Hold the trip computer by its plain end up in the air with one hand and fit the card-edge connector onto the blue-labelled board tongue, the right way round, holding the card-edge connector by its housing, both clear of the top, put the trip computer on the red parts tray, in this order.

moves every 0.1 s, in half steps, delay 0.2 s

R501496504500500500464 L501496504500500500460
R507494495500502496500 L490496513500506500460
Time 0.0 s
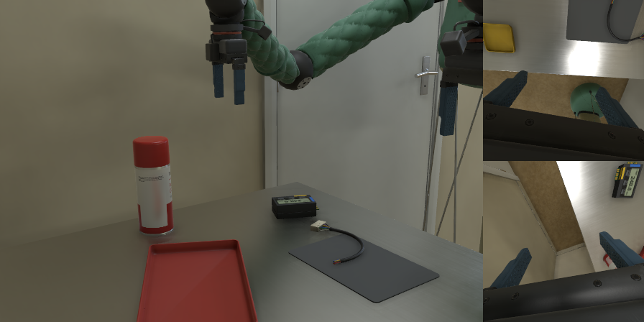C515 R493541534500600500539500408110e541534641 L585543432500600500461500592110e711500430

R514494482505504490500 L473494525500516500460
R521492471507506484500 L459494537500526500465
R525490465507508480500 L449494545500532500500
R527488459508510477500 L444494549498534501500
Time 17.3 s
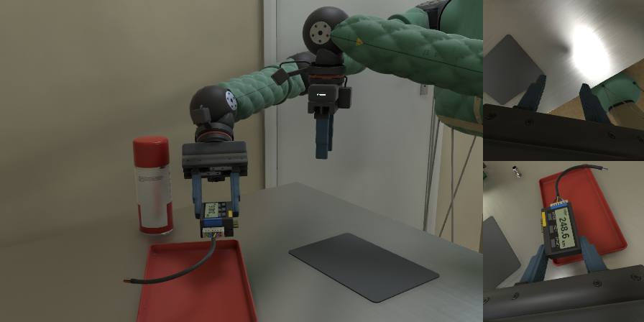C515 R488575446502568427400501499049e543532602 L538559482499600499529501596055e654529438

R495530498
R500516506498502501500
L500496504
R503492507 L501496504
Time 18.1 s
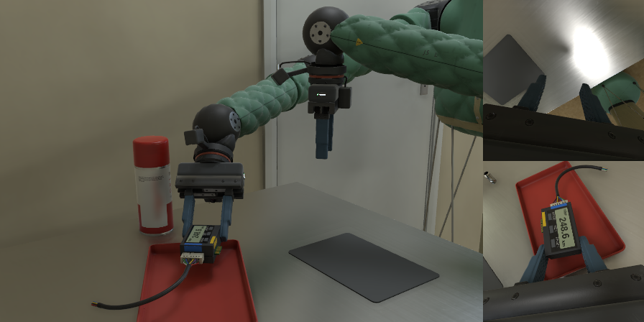C515 R484583441492568427401501511049e550533594 L538559482499600499529501596055e654529438

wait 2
R501504508
R501516508499502503500
R504518509
R504512509
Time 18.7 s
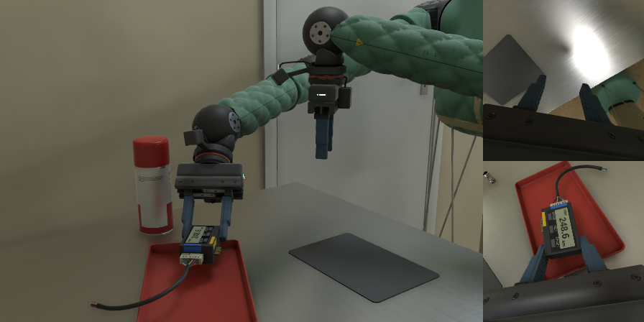C515 R483584442492568427401501511049e550533593 L538559482499600499529501596055e653529438

R503508507
R505502507
R505496507
hold
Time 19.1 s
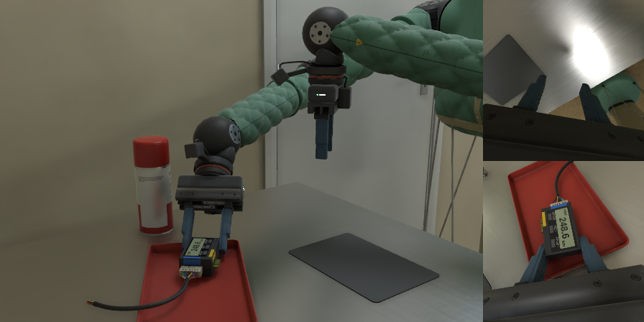C515 R483589442491568427401500512049e551536593 L538559482499600499529501596055e653529438

hold
R505494507500500500519
hold
hold
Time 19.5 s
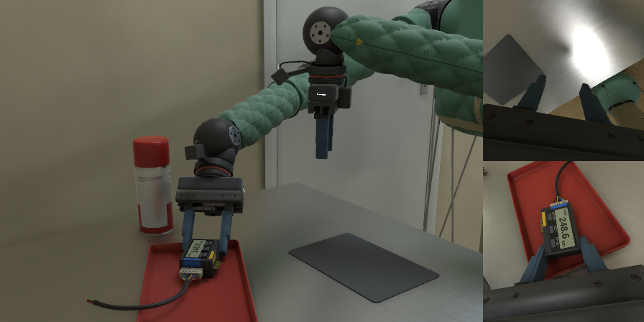C515 R483589442491568427401500512049e551536593 L538559482499600499529501596055e653529438

hold
R503486507
R505462513
R507436519501500502500e491470504
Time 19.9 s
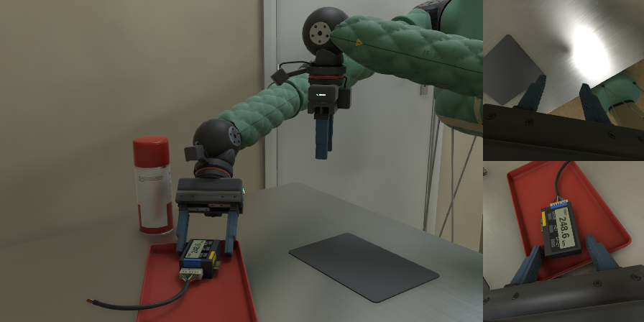C515 R483590442492568427401500512068e551536593 L538559482499600499529501596055e653529438

R504414526
R505406530500500500500
R505418530
R505440524
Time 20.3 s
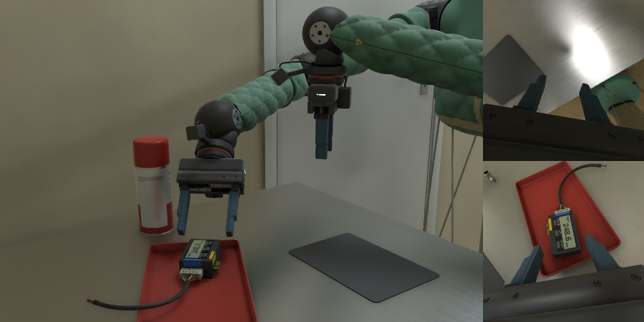C515 R484579445491568427401499512068e545530600 L537559482499600499529501596055e653529438

R503464514
hold
hold
hold
